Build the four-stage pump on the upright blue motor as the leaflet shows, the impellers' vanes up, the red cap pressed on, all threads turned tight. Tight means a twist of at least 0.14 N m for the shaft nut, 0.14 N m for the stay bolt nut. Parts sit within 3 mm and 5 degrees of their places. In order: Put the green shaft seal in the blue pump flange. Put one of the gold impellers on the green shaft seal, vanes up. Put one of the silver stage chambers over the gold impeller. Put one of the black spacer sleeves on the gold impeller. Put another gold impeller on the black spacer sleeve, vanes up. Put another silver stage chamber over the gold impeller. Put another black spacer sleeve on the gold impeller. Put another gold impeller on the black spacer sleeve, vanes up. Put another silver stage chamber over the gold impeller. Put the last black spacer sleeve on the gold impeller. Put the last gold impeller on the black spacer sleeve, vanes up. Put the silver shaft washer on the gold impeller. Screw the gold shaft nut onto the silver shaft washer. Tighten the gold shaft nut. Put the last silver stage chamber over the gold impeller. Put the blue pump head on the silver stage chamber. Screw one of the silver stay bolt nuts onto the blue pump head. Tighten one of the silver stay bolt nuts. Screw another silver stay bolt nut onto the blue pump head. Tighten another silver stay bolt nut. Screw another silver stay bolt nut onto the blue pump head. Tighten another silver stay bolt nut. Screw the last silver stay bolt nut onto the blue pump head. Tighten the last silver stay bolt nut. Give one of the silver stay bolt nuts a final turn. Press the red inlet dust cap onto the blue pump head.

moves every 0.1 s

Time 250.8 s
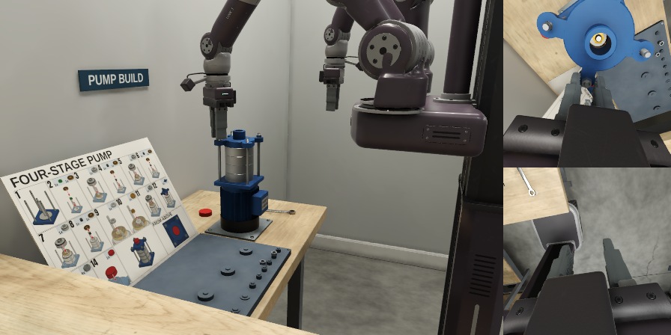C514 R568537575500600500537500593045e593420546 L479546508500600500546500411020e521443477

L501500499499444500500
L501499499500444500500
L500499499500444500500
L500499499499444500500
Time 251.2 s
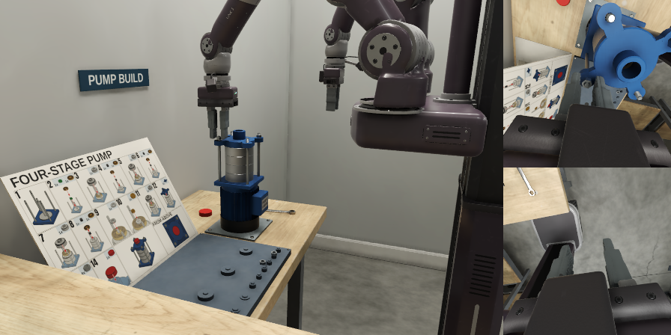C514 R568537575500600500537500593045e593420546 L479546508500600500599500484020e521443477

L501499499499444500500
L501499500500444500500
L501500499500444500500
L501499499500444500500
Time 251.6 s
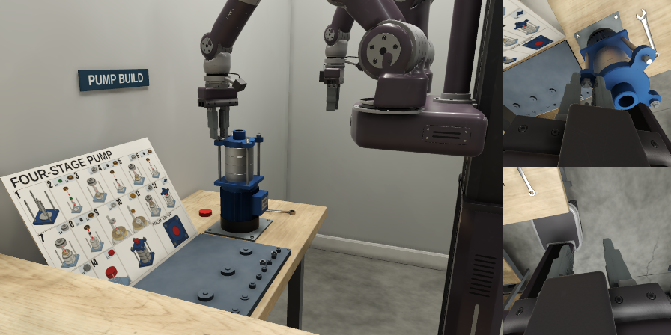C514 R568537575500600500537500593045e593420546 L479546508500600500584500554020e521443478

L501499499499444500500
L501499499499444500500
L500500499500444500500
L500499499500444500500
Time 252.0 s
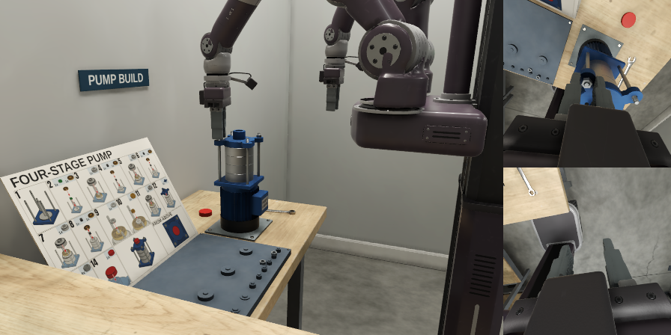C514 R568537575500600500537500593045e593420546 L479546508500600500505500600020e521443478

L501499499500444500500
L501499499500444501500
L501499499499444500500
L501499499499444500500
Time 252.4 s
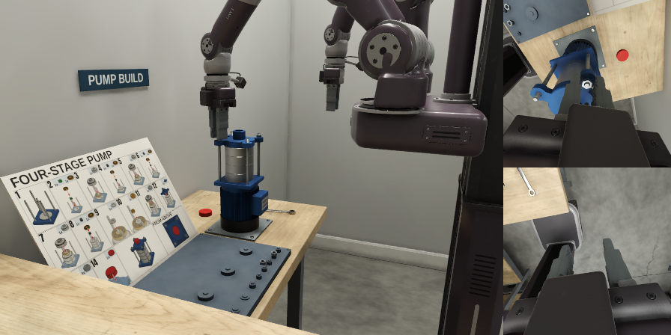C514 R568537575500600500537500593045e593420546 L479546508500600500437500578020e521443478

L500499500500444500500
L500499499500444501500
L501499499500448501500
L501499499500467500500
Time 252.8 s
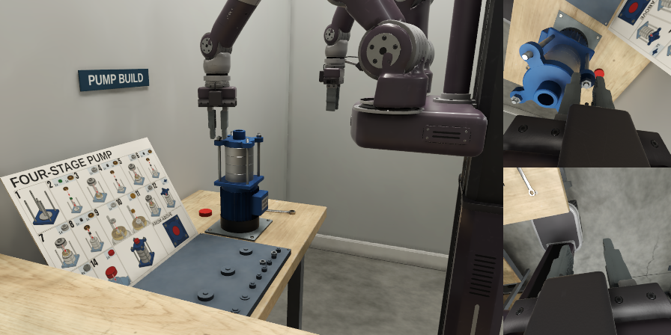C514 R568537575500600500537500593045e593420546 L479546508500600500400500498020e521443477

hold
hold
hold
L501500499500501500480
